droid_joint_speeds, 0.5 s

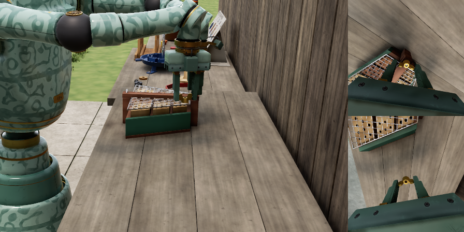R joints 97 16 -81 62 124 -119 -38, 610 -119 157, 0 0 -100, 84 54 0, 39. L joints 99 15 -93 68 124 -105 124, 587 83 120, 0 -1 -100, 62 -79 1, 48. Torso joints 287. Base. Camera 911 -1284 518, -26 91 -33, 96 28 4

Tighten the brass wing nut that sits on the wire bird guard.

[0.00, 0.00, 0.00, 0.00, 0.00, 0.00, 0.00, 0.74, -0.04, 0.00, 0.07, -0.01, -0.02, -0.07, -0.39, 0.72, 0.000, 0.000, 0.000, 0.000]
